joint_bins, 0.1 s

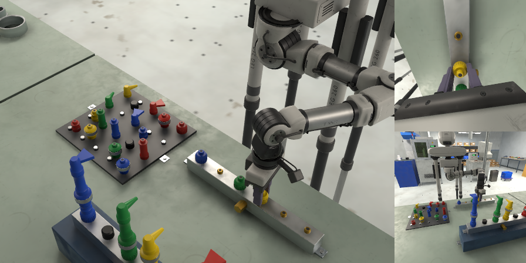R joints -93 94 83 119 84 95 53, 595 234 53, 0 1 -100, 98 18 1, 30. Torso joints 592. Base. Camera 1262 645 966, -54 -51 -67, -69 73 0

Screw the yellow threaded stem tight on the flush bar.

129 126 127 127 128 130 170 0 128 128 128 128
